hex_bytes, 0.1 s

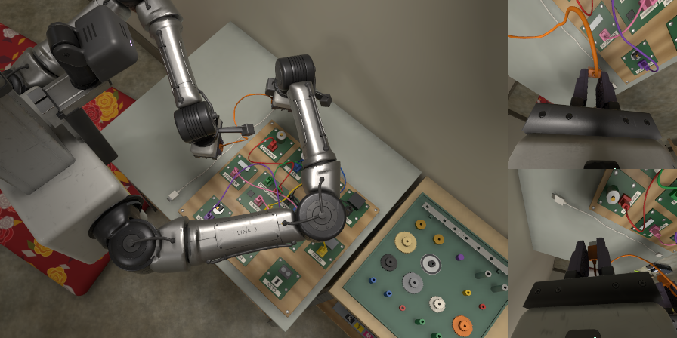R 79 1003 562, -12 98 13, -13 12 -98, 17. L -88 1001 429, 15 98 9, -13 11 -98, 17. Base. Camera 1185, 1 94 35, 100 -1 0

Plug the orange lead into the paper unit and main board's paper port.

87E8977DE82C76D883FFF8B282082D80C8C9875FFF800800800
